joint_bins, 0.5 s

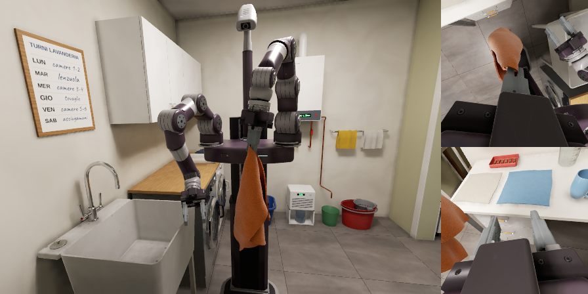R joints 19 52 48 108 -33 -88 -15, 418 -183 1089, 86 28 -44, 29 -95 -3, 53. L joints -22 8 14 104 9 47 -14, 406 22 1350, 8 -16 -98, -49 -86 10, 3. Torso joints 984. Base. Camera 1044 26 1484, -97 -16 -19, -16 99 -3

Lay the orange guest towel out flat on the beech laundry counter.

163 187 134 64 53 106 96 132 128 126 124 125 127 137 130 0 128 128 128 128
